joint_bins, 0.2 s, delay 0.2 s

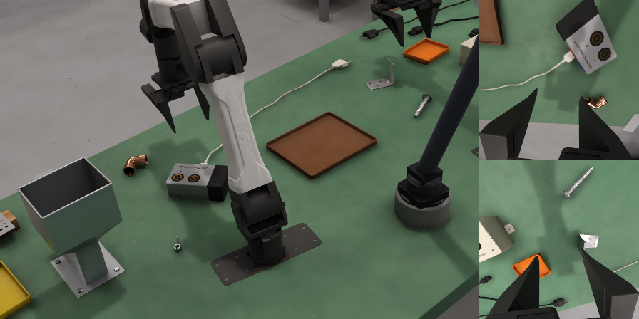R joints 0 30 70 85 89 1, 399 -296 114, -8 3 -100, 1 100 2, 75. L joints 0 23 81 76 90 3, 394 295 104, 1 -1 -100, -4 100 -1, 75. Camera -705 630 828, 75 -30 -59, -44 -89 -11

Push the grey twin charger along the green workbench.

128 128 128 128 128 128 255 123 118 141 121 128 139 255
